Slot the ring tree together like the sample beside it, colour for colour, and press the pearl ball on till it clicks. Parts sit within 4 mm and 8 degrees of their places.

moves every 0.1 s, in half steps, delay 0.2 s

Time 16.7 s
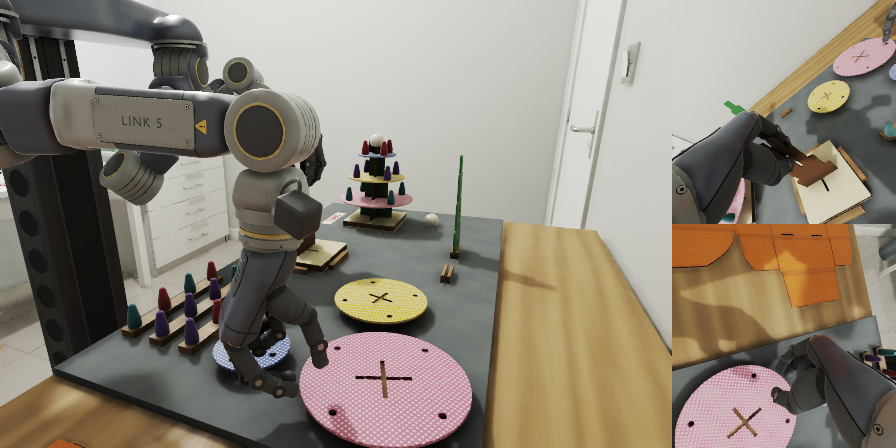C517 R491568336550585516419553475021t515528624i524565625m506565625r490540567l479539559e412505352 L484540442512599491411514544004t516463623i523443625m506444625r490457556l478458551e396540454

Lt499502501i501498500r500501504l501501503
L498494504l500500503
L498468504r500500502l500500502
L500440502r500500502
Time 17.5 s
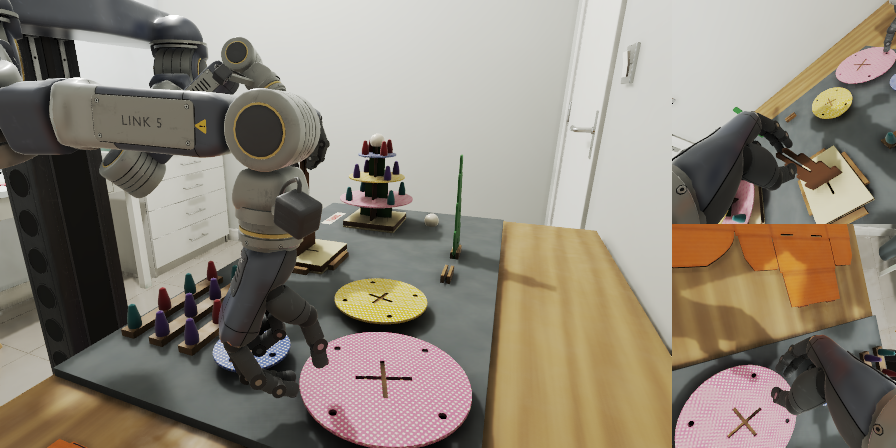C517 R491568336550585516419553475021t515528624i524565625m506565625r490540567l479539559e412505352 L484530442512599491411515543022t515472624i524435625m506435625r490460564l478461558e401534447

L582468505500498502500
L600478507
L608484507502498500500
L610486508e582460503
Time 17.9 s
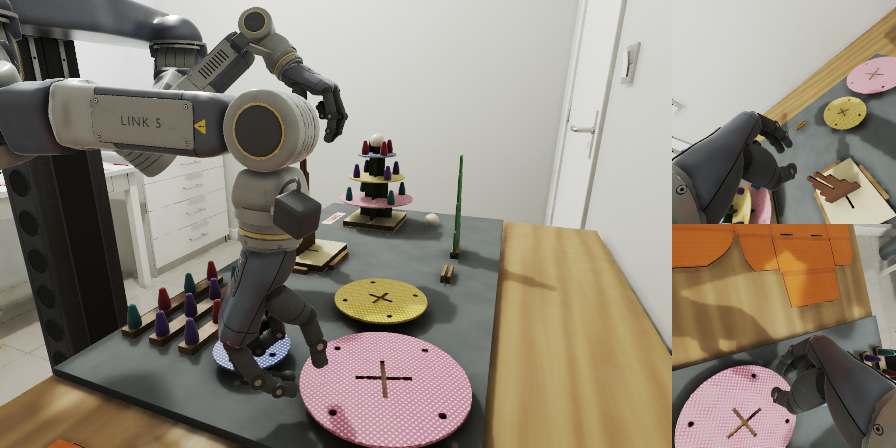C517 R491568336551585516419553475021t515528624i524565625m506565625r490540567l479539559e412505352 L495519443511599492411514543022t515472624i524435625m506435625r490460566l479461559e415522439

L610490506502496500500e580458509
L610492506e579464517
L610494506500496498500e578466525
L610498506500496498500e578464531
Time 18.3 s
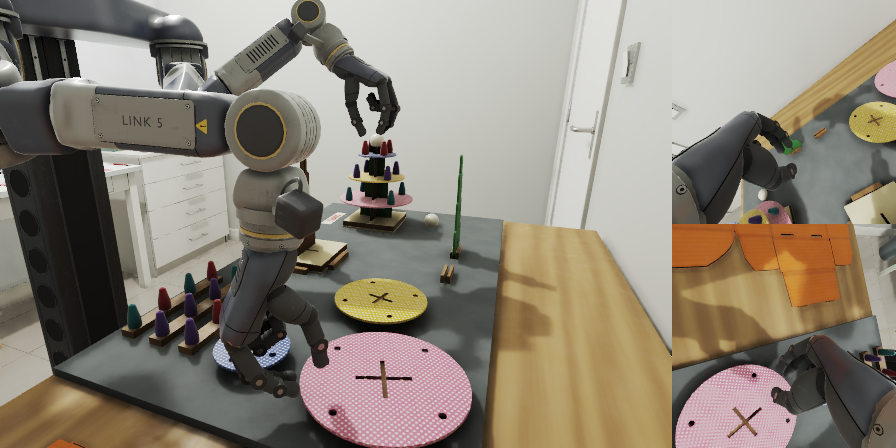C517 R491567336551585516419553475021t515528624i524565625m506565625r490540567l479539559e412505352 L519516444510599494410511542022t515472624i524435625m506435625r490460566l479460559e434512440

L610502506500498500500
L606508505500498500500
L592516504
L570524502500498498500
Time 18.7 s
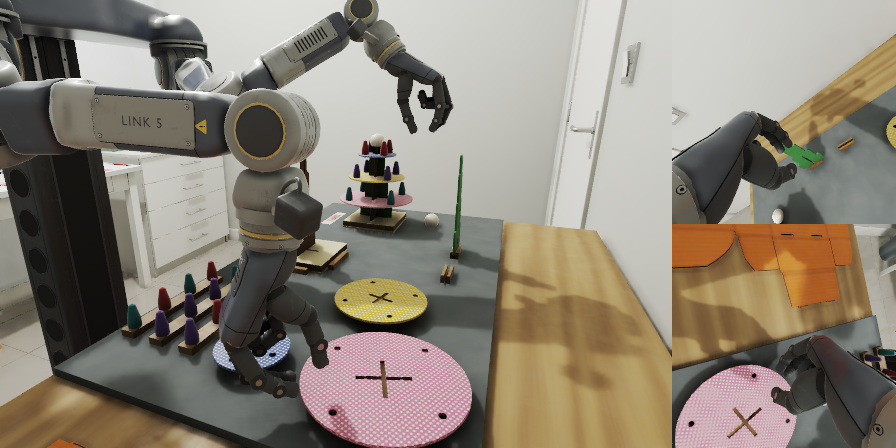C517 R491568336551585516419553475021t515528624i524565625m506565625r490540567l479539559e412505352 L541515445509599495409510540022t515472624i524435625m506435625r490460566l479460559e451504447

L538534499
L512538499
L500526500
L496510500
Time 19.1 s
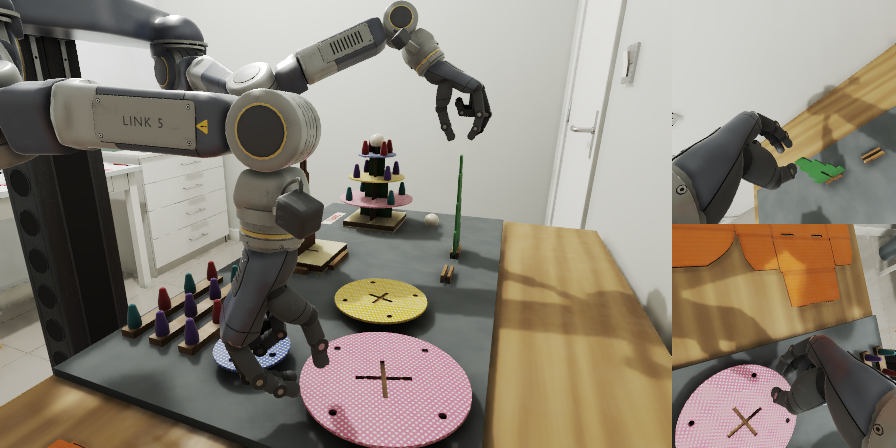C517 R491568336550585516419553475021t515528624i524565625m506565625r490540567l479539559e412505352 L559519446509600497409509539022t515472624i524435625m506435625r490460566l479460559e461501455

L496502500
hold
L498500502
L498514502
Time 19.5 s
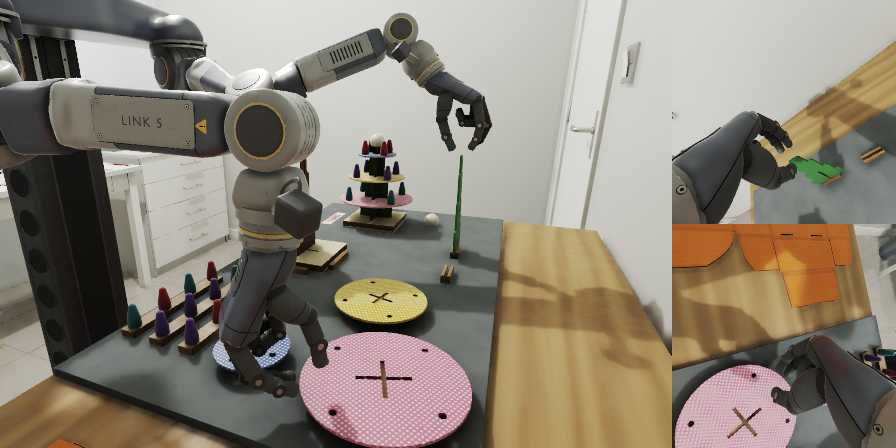C517 R491568336550585516419553475021t515528624i524565625m506565625r490540567l479539559e412505352 L560523446510599496409510539022t515472624i524435625m506435625r490460566l479460559e460503455

L498530500498500500500
L498542500e492518499
L500548502
L500548502
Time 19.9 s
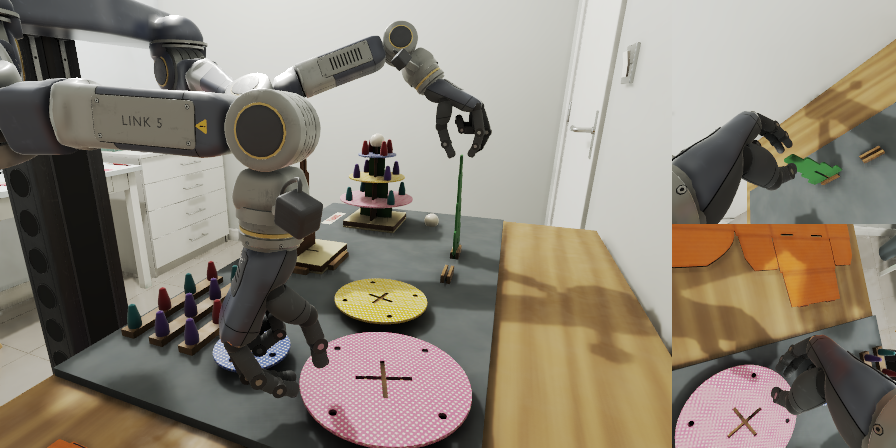C517 R491568336550585516419553475021t515528624i524565625m506565625r490540567l479539559e412505352 L560528445510599495409511539022t515472624i524435625m506435625r490460566l479460559e460505455

L500546502t500496500i500503500m500503500
L498536502t500495500i500504500m500504500
L498526502t500495500i500504500
L498512502t500495500i500504500m500504500
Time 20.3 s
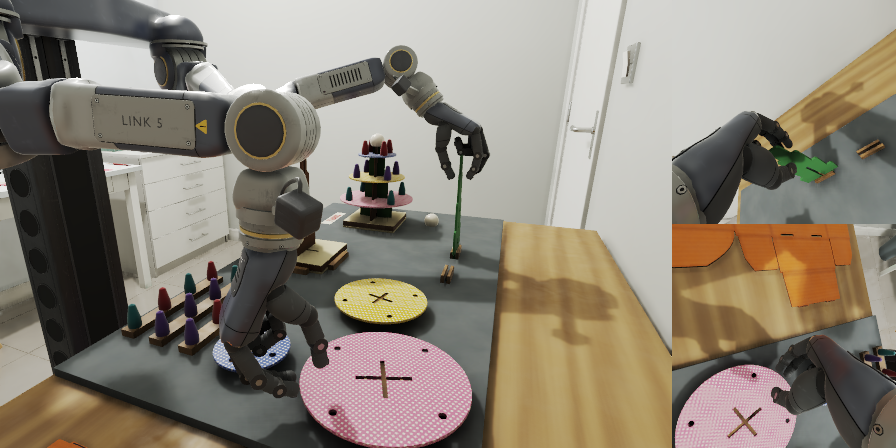C517 R491568336550585516419553475021t515528624i524565625m506565625r490540567l479539559e412505352 L560538445510599496409511539018t515470624i524436625m506437625r490460566l479460559e458510455

Lt500496500i500504500m500504500
L498498502t500496500i500505500m500504500
Lt500495500i500505500m500504500
Li500505500m500504500
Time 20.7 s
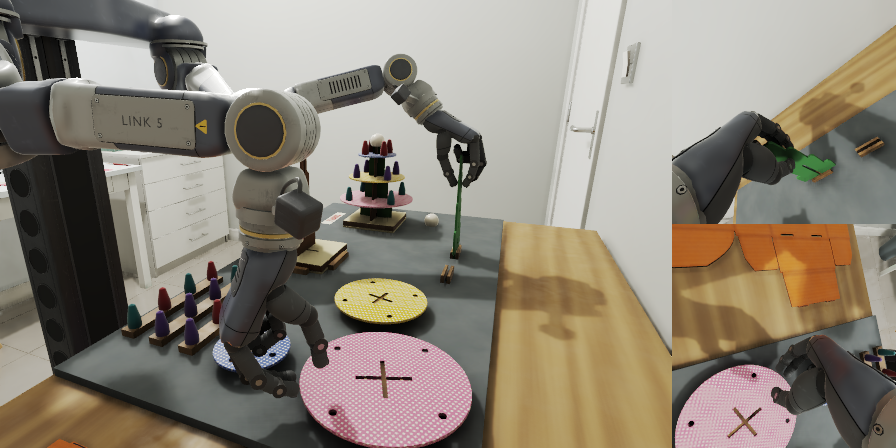C517 R491568336550585516419553475021t515528624i524565625m506565625r490540567l479539559e412505352 L560541445510599496409511539007t515464624i524441625m506442625r490460566l479460559e458512455

Lt500495500i500505500m500504500
Lt500498499i499501500m500501500
Lt502479491i497509496m499508496r500500498l500500499e507512513
Lt505462479i495518491m498516490r500500497l500500497e512530527
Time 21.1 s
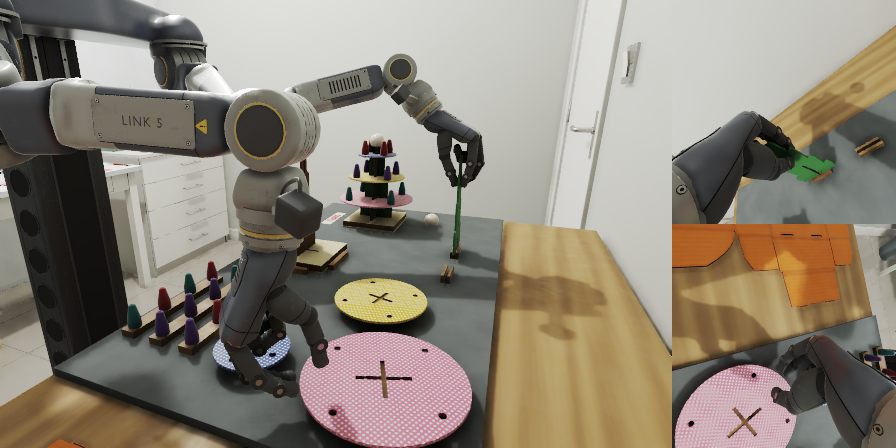C517 R491568336550585516419553475021t515528624i524565625m506565625r490540567l479539559e412505352 L560541445510599495409511539001t515462625i525446626m507445625r490460566l479460559e458512455

Lt508453468i494525486m498523485r500500497e515538537
Lr500500497l501500498e516536542
Lr500500497l501499498e516532542
Li493525486m498523485r500500497l501499498e516528542
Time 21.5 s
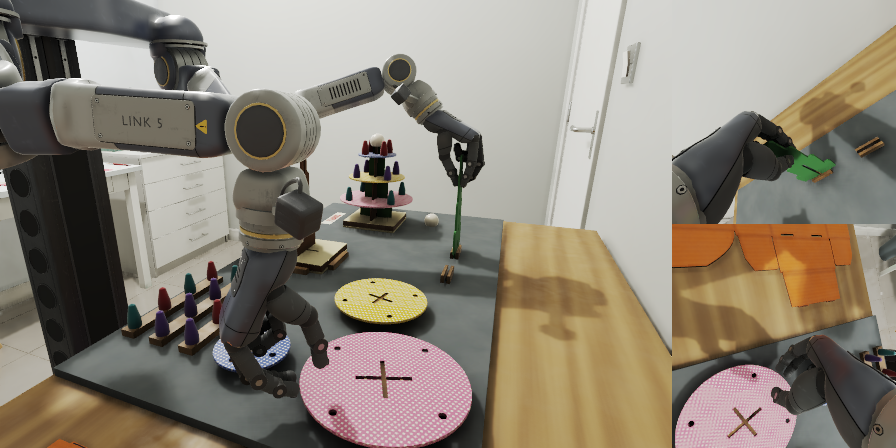C517 R491568336550585516419553475021t515528624i524565625m506565625r490540567l479539559e412505352 L560541445510599496408511539000t515458624i525446625m507446625r490460563l479460556e459518460

Lr500500497l500500498e518522544
Lr500499497l500500498e518518546
Le518516546
Lr500499498l500499498e518512546
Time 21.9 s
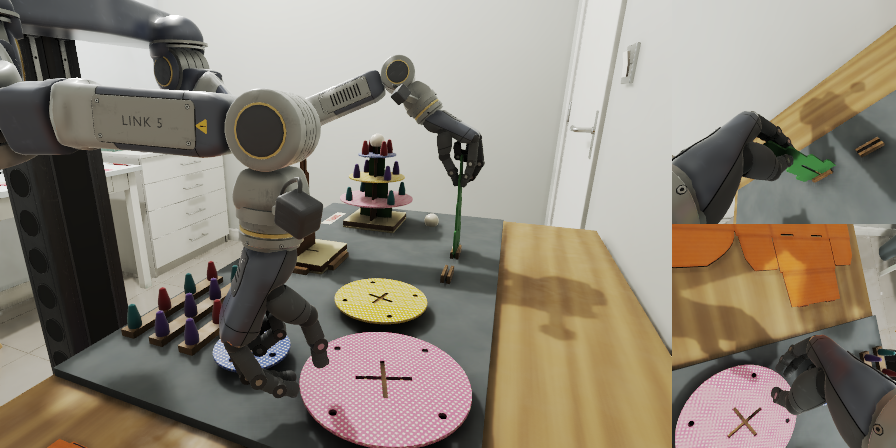C517 R491567336550585516419553475021t515528624i524565625m506565625r490540567l479539559e412505352 L560541445510599496409511539000t515458624i524446625m506446625r490460559l479460554e462524469

Le518508546
Le520504546
Lr500499499l500499499e520500546
Le520496546
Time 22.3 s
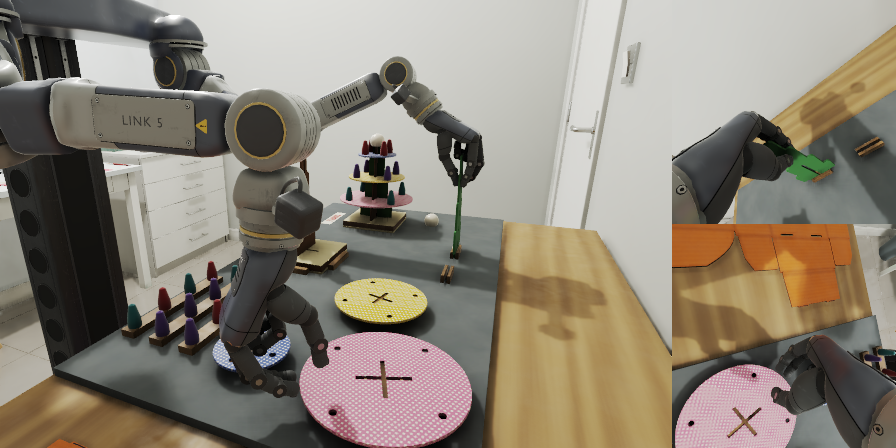C517 R491568336550585516419553475021t515528624i524565625m506565625r490540567l479539559e412505352 L560541445510599496409511539000t515458624i524446625m506446625r490459557l478459552e465528479

Le518494544
Lt508455469r499499499e518490544
R498498502 Le520486544
Le520484544
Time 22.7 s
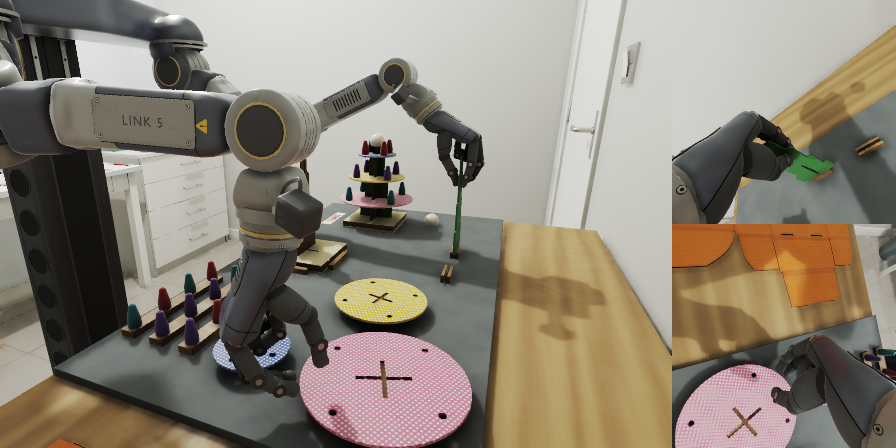C517 R491568336550585516419553475021t515528624i524565625m506565625r490540567l479539559e412505352 L560541445510599496408511539000t515458624i524446625m506446625r490458556l478458551e469528489

Le518480542
Le519476540
Le519472540
Le517470538
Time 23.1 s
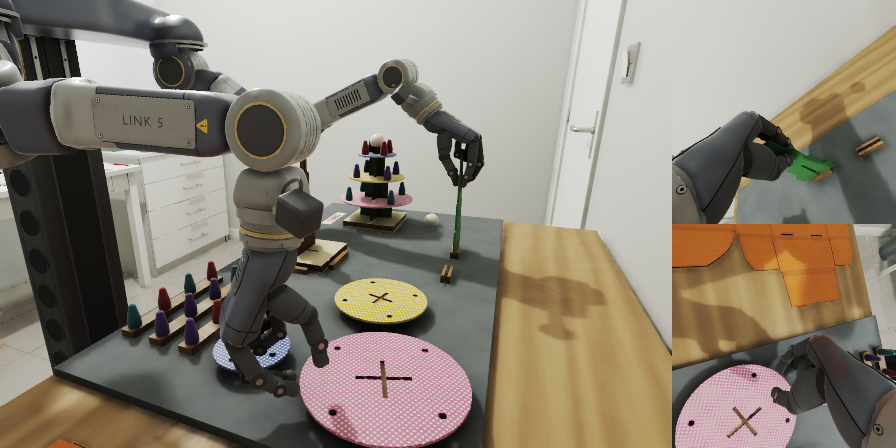C517 R491567336550585516419553475021t515528624i524565625m506565625r490540567l479539559e412505352 L560541445510599496408511539000t515458624i524446625m506446625r490457556l478458551e473525499

Le517466536
L498482502
L496460502500502500500e514470505
L478442498500512500500e511472509
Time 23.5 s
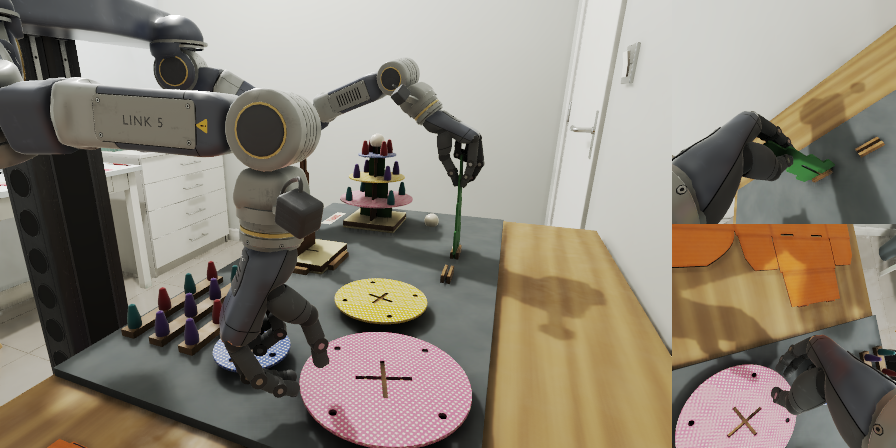C517 R491568336550585516419553475021t515528624i524565625m506565625r490540567l479539559e412505352 L560541446510599496408511539000t515458624i524446625m506446625r490457556l478458551e476519508

L458430500500524500500
L438426501500536500500
L424426499500546502500
L420430499500550502500
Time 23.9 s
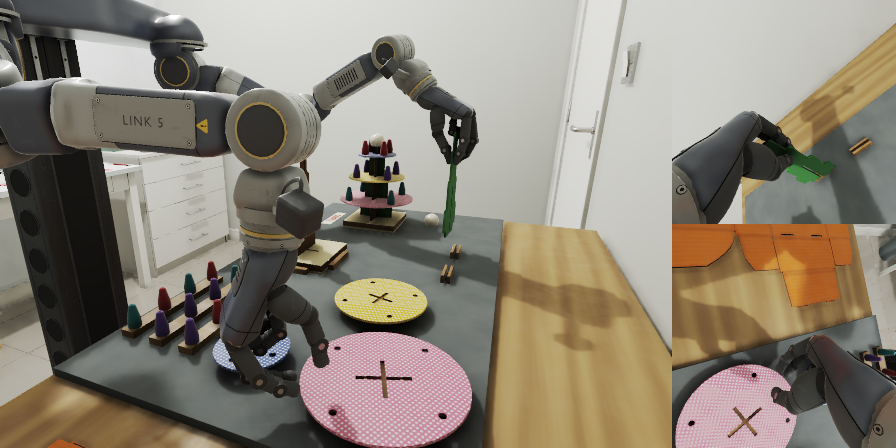C517 R491567336550585516419553475021t515528624i524565625m506565625r490540567l479539559e412505352 L556530445509599495412511547000t515458624i524446625m506446625r490457556l478458551e478515511

L420434499500550502500
L422436497500550502500
L422440497500550502500
L424442499500550502500e509466509
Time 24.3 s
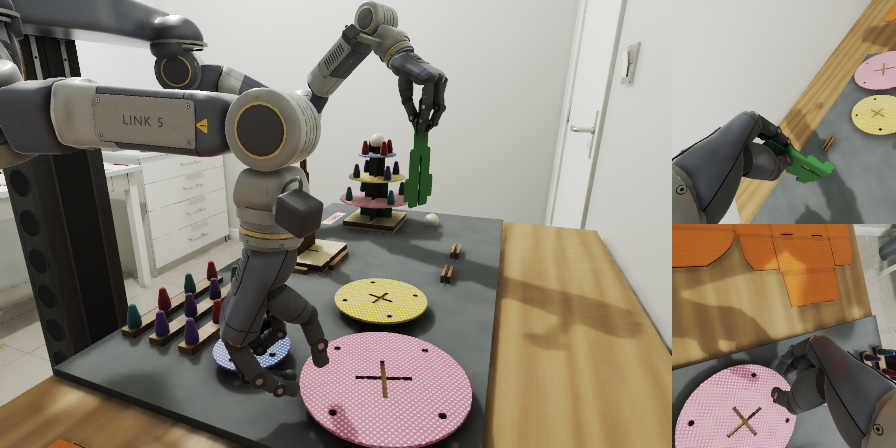C517 R491567336550585516419553475021t515528624i524565625m506565625r490540567l479539559e412505352 L537513444506599492437510577000t515458624i524446625m506446625r490457556l478458551e478512516

L424442499502550502500e509462507
L422442499502550502500e508468495
L420444497500552502500t508456470e509470485
L420444495500552502500e510466479
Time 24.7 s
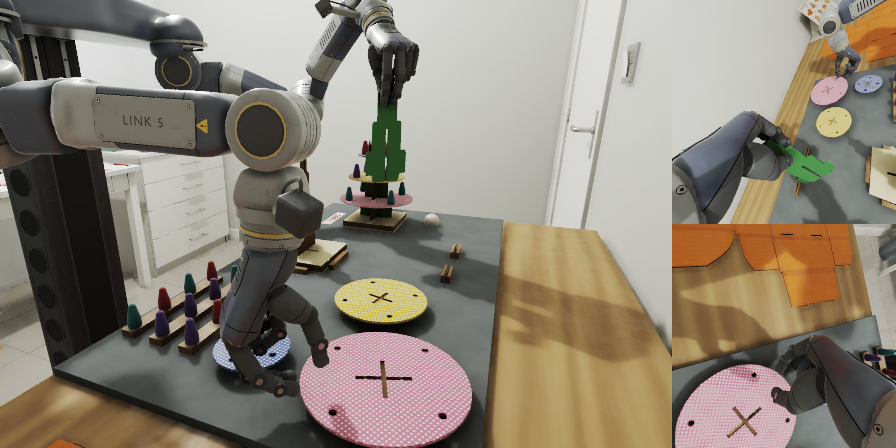C517 R491567336550585516419553475021t515528624i524565625m506565625r490540567l479539559e412505352 L521501444502600491470509595000t515458624i524446625m506446625r490457556l478458551e480506518

L416444495500550500500e509458487
L412442496500550500500e505446508
L408444498500548502500e505432516
L412458500502542502500e502442518
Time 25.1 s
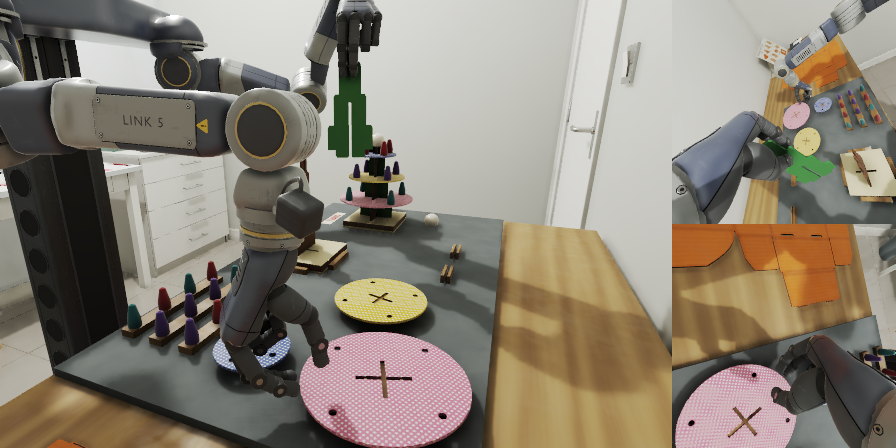C517 R491567336550585516419553475021t515528624i524565625m506565625r490540567l479539559e412505352 L503489443499600491508509599000t515458624i524446625m506446625r490457556l478458551e482499515

L424476499500532502500e499464510
L450500498500520502500e499492506
L476524498500512502500e500516500
L492524501
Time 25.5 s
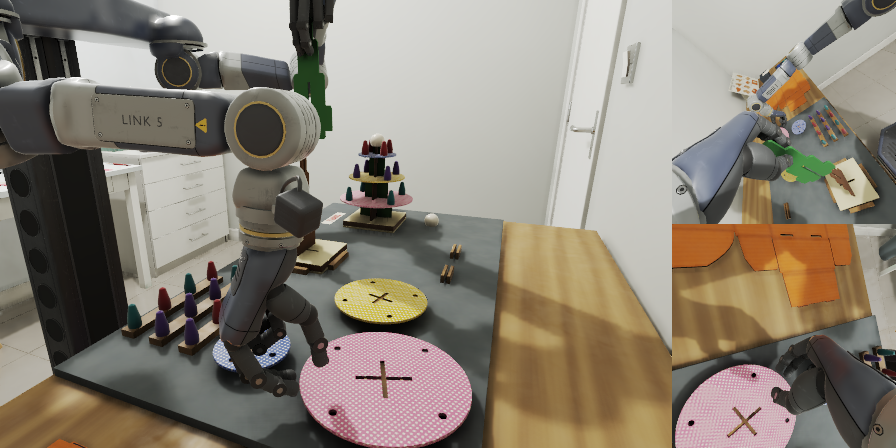C517 R491567336551585516419553475021t515528624i524565625m506565625r490540567l479539559e412505352 L486482442497600492535508593000t515458624i524446625m506446625r490457556l478458551e482488519

L498510502
hold
hold
hold
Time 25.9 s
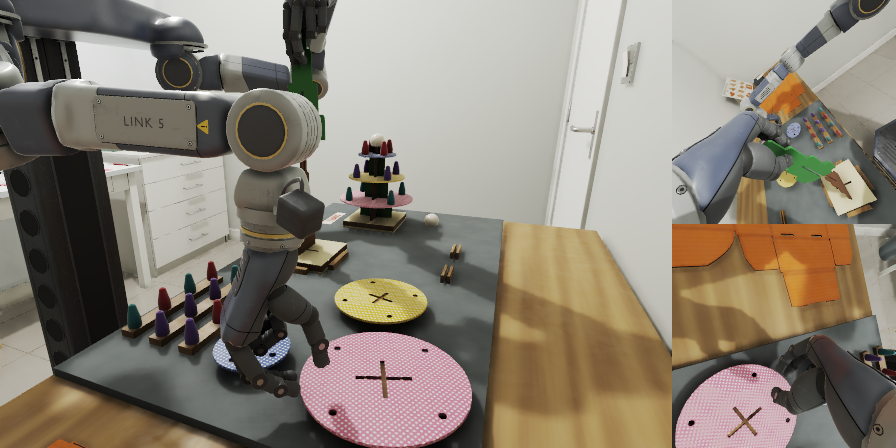C517 R491568336550585516419553475021t515528624i524565625m506565625r490540567l479539559e412506352 L484486442496600493538508592000t515458624i524446625m506446625r490457556l478458551e482490520

hold
L498508502498500502500
L496516502496500504500i493526485m498524484
L496518504
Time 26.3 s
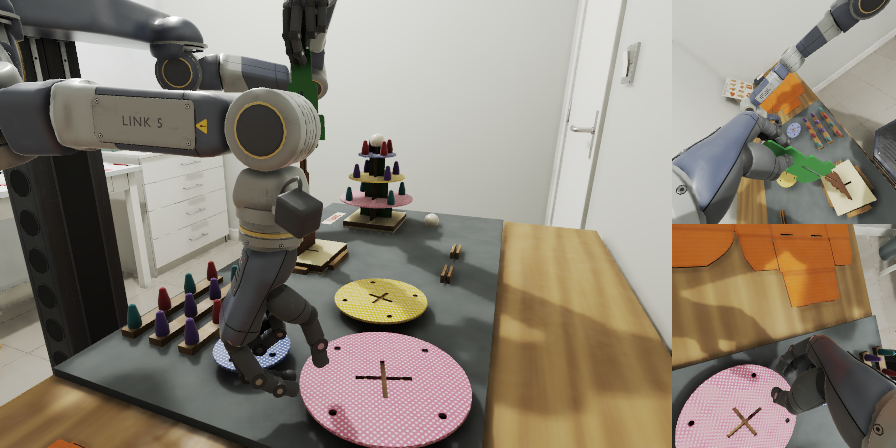C517 R491567336550585516419553475021t515528624i524565625m506565625r490540567l479539559e412506352 L484485442496600493538508592000t515458624i524446625m506446625r490457556l478458551e482490520

L498518504
L498518502
L498518502
L498510502
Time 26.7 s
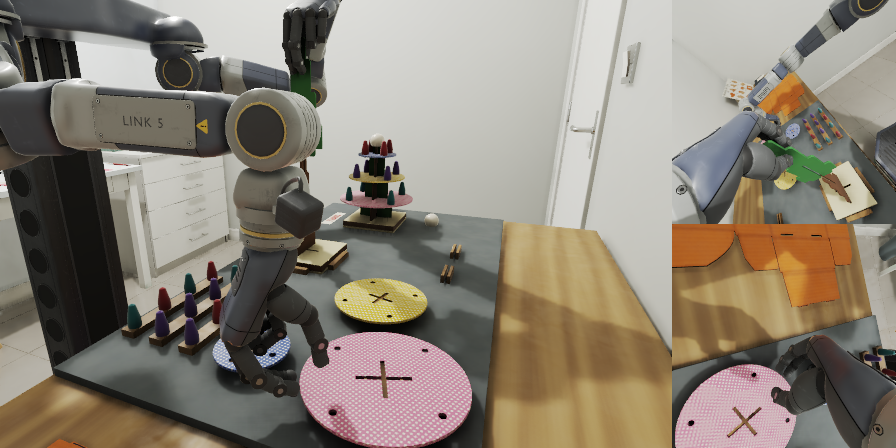C517 R491567336550585516419553475021t515528624i524565625m506565625r490540567l479539559e412506352 L484490442494599491538511592000t515458624i524447625m506446625r490457556l478458551e481495521

hold
L498502500
hold
L498506502
L498524502
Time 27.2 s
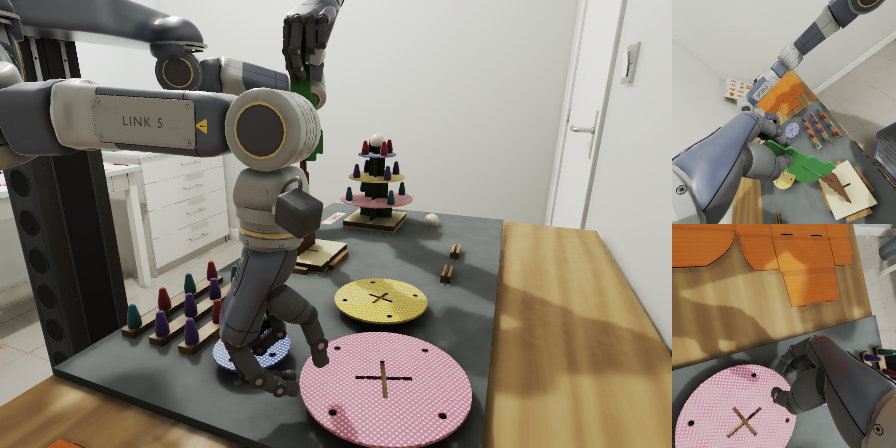C517 R491567336550585516419553475021t515528624i524565625m506565625r490540567l479539559e412506352 L484492442494599491538511592000t515458624i524447625m506446625r490457556l478458551e481496522

L498546502
L500560502
L500568502e487544515
L498570502
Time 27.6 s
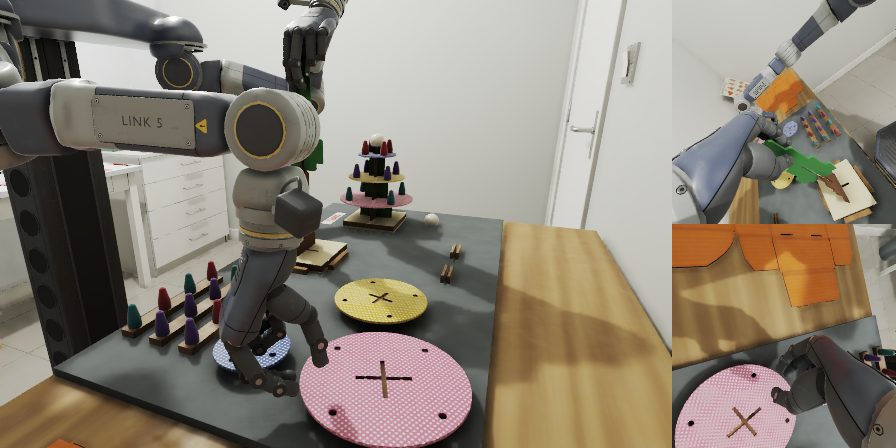C517 R491567336550585516419553475021t515528624i524565625m506565625r490540567l479539559e412506352 L484498442494599491538511592000t515458624i524447625m506446625r490457556l478458551e480500523

L498570502
L498570500
L498570502
L500564502
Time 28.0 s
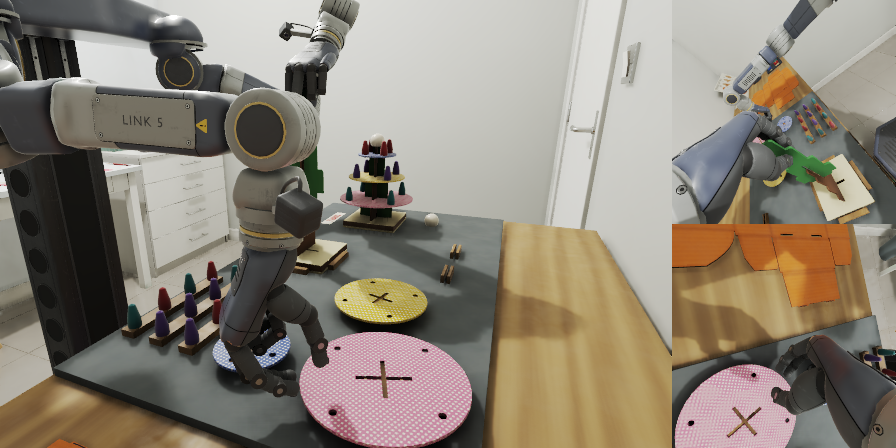C517 R491567336550585516419553475021t515528624i524565625m506565625r490540567l479539559e412505352 L484512442494599491538511592000t515458624i524447625m506446625r490457556l478458551e477510525

L498554500e485526509
L498532502e491514507
hold
hold
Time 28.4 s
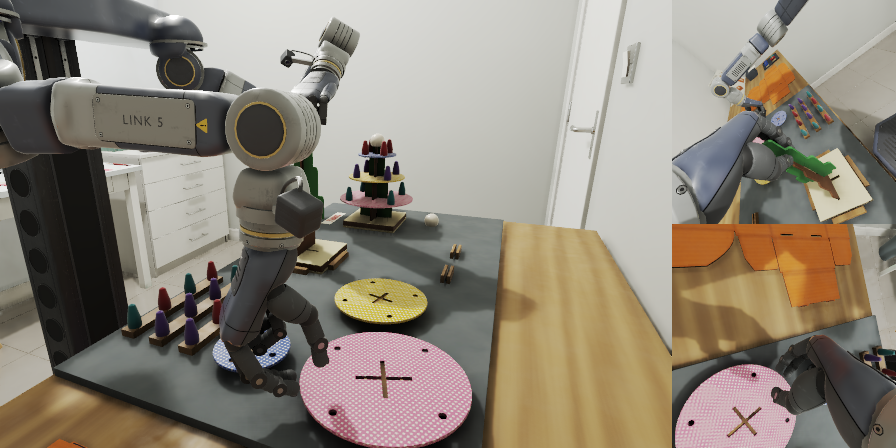C517 R491567336550585516419553475021t515528624i524565625m506565625r490540567l479539559e412505352 L484524442494599491538511592000t515458624i524447625m506446625r490457556l478458551e474518527

L498502500
Lt506465481i494520490m498519489
Lt502487495i498507497m499507497
Lt500501500i500499500m500499500
Lt500502500i500498500m500498500
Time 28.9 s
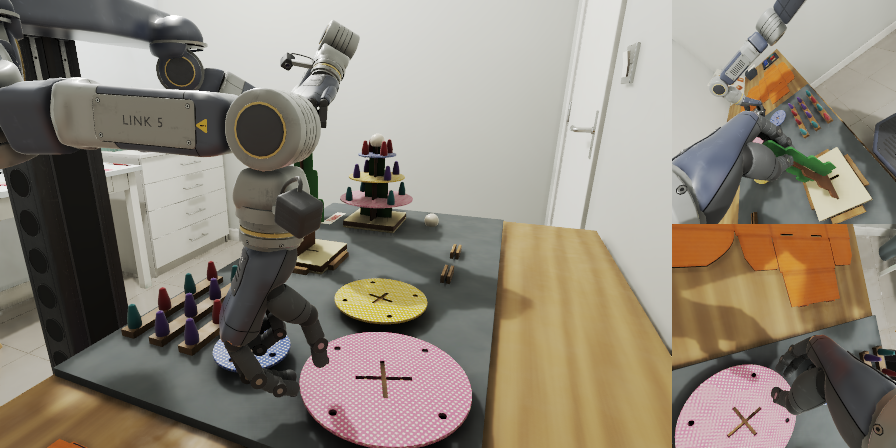C517 R491567336550585516419553475021t515528624i524565625m506565625r490540567l479539559e412505352 L484525443494599491538511592000t515459624i525447625m507446625r490457556l478458551e473519528

Lt500503500i500497500m500497500
Lt500504500i500496500m500496500
Lt500509500i499493500m500494500r500500503l501502503
Lt500509500i499496500m500497500r500501503l500501503
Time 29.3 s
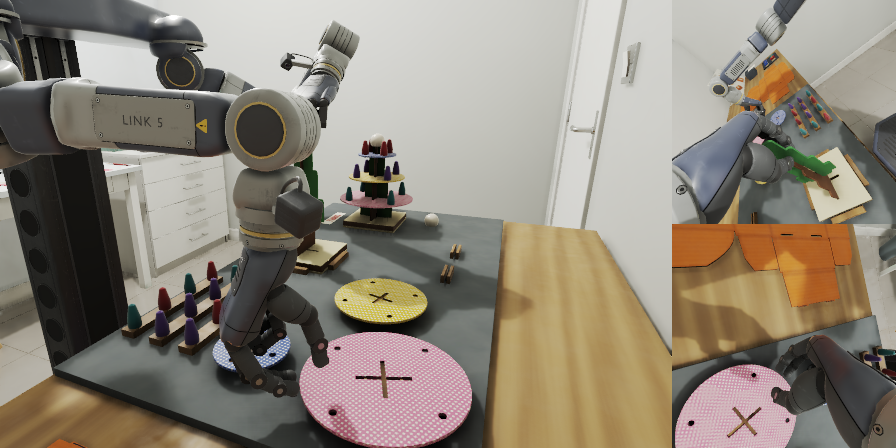C517 R491567336550585516419553475021t515528624i524565625m506565625r490540567l479539559e412505352 L484525442494599491538511592002t515461624i525444625m506443625r490457556l478458551e473519528

Lt500508501r500502507l501502505
Lt500501501r500501503l500501503
L498494500502500498500r500500502
L498476498508500495500t500497500r500500502l500500502
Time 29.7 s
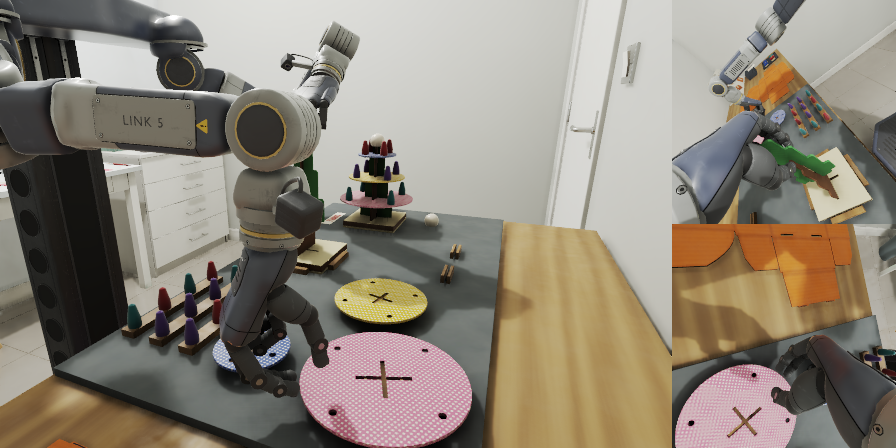C517 R491567336550585516419553475021t515528624i524565625m506565625r490540567l479539559e412505352 L484525442494599491538511592017t515470624i524439625m506439625r490459561l478460555e473519528

L496458496517500491500
L495444493523500488500r500500502
L495438493525500486500r500500502l501500502
L497442494523500488500r500500502e525416464
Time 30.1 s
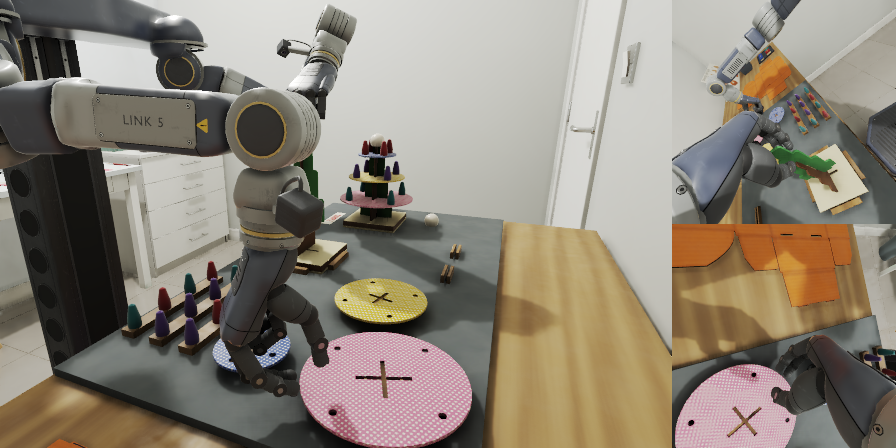C517 R491567336550585516419553475021t515528624i524565625m506565625r490540567l479539559e412505352 L484519442498600500538501592014t515468624i524439625m506439625r490459563l478460558e476513525

L496456496519500490500e516424477
L496476500e507454491
L498492502502500498500
hold
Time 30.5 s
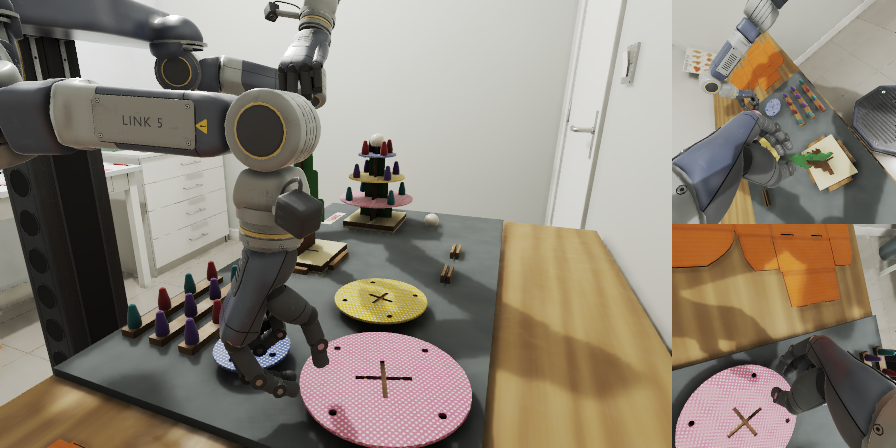C517 R491568336550585516419553475021t515528624i524565625m506565625r490540567l479539559e412505352 L484508441507598516538483591014t515468624i524439625m506439625r490459565l479460559e482496519

Lt500496500i500504500m500504500
Lt500495500i500505500
Lt500495500i500505500m500505500
Lt500495500i500505500m500505500
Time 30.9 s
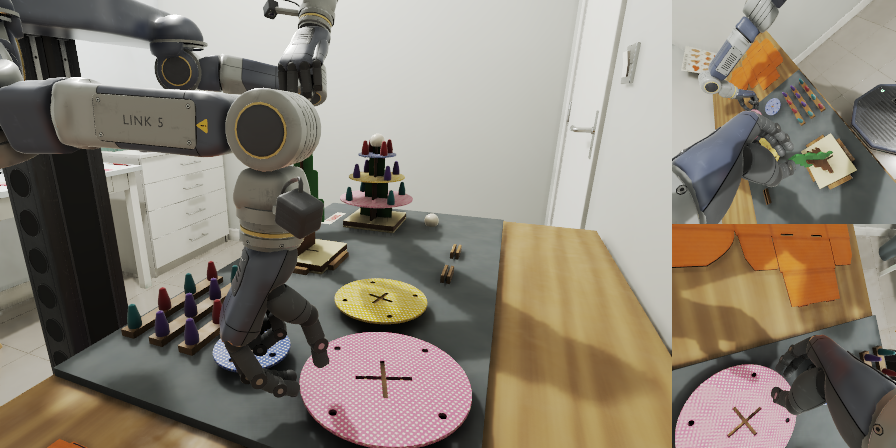C517 R491567336550585516419553475021t515528624i524565625m506565625r490540567l479539559e412505352 L484508441507598516538483591010t515466624i524441625m506441625r490459566l479460559e482494519

Lt500495500i500505500m500505500
Lt500495500i500505500m500505500
L498500502t501494498i499504499m500503499
L498510502t503478491i497511496m499510495r500500498l500500498
